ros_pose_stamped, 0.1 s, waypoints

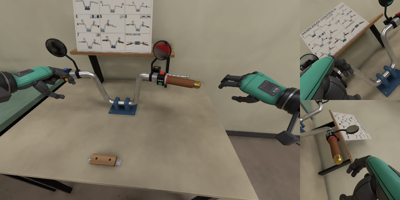R 488 -277 272, 73 8 -68, 44 71 56, 50, tips 15 14 124, 24 80 125, 6 79 125, -10 41 66, -22 39 59. L 475 351 277, 44 -16 -88, -83 30 -47, 51, tips 15 -14 125, 24 -79 126, 6 -80 125, -10 -40 66, -21 -40 60. Base. Head 3 34. Camera 142 5 525, 75 4 -66, 5 -100 -1
right_pose: {position: {x: 0.4877, y: -0.2769, z: 0.2722}, orientation: {x: 0.336, y: 0.852, z: 0.185, w: 0.356}}
right_gripper: {position: 0.0502}
right_thumb: {thumb_x: 0.0153, thumb_y: 0.0142, thumb_z: 0.1241}
right_index: {index_x: 0.0241, index_y: 0.0798, index_z: 0.1250}
right_middle: {middle_x: 0.0063, middle_y: 0.0790, middle_z: 0.1250}
right_ring: {ring_x: -0.0096, ring_y: 0.0407, ring_z: 0.0657}
right_little: {little_x: -0.0215, little_y: 0.0394, little_z: 0.0593}
left_pose: {position: {x: 0.4746, y: 0.3511, z: 0.2771}, orientation: {x: -0.557, y: 0.794, z: -0.200, w: 0.139}}
left_gripper: {position: 0.0506}
left_thumb: {thumb_x: 0.0151, thumb_y: -0.0139, thumb_z: 0.1245}
left_index: {index_x: 0.0237, index_y: -0.0791, index_z: 0.1257}
left_middle: {middle_x: 0.0061, middle_y: -0.0798, middle_z: 0.1253}
left_ring: {ring_x: -0.0102, ring_y: -0.0403, ring_z: 0.0658}
left_little: {little_x: -0.0211, little_y: -0.0395, little_z: 0.0596}
base: {forward: 0.0000, left: 0.0000, turn_left: 0.000}
head: {pan: 0.050, tilt: 0.601}

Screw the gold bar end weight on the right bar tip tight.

right_pose: {position: {x: 0.4867, y: -0.3079, z: 0.2776}, orientation: {x: 0.491, y: 0.822, z: 0.191, w: 0.215}}
right_gripper: {position: 0.0508}
right_thumb: {thumb_x: 0.0149, thumb_y: 0.0141, thumb_z: 0.1240}
right_index: {index_x: 0.0238, index_y: 0.0808, index_z: 0.1250}
right_middle: {middle_x: 0.0063, middle_y: 0.0790, middle_z: 0.1249}
right_ring: {ring_x: -0.0096, ring_y: 0.0407, ring_z: 0.0658}
right_little: {little_x: -0.0211, little_y: 0.0393, little_z: 0.0593}
left_pose: {position: {x: 0.4745, y: 0.3505, z: 0.2774}, orientation: {x: -0.557, y: 0.794, z: -0.200, w: 0.140}}
left_gripper: {position: 0.0513}
left_thumb: {thumb_x: 0.0156, thumb_y: -0.0141, thumb_z: 0.1246}
left_index: {index_x: 0.0237, index_y: -0.0796, index_z: 0.1257}
left_middle: {middle_x: 0.0059, middle_y: -0.0806, middle_z: 0.1252}
left_ring: {ring_x: -0.0103, ring_y: -0.0404, ring_z: 0.0658}
left_little: {little_x: -0.0207, little_y: -0.0395, little_z: 0.0597}
base: {forward: 0.0000, left: -0.0001, turn_left: 0.000}
head: {pan: 0.049, tilt: 0.605}
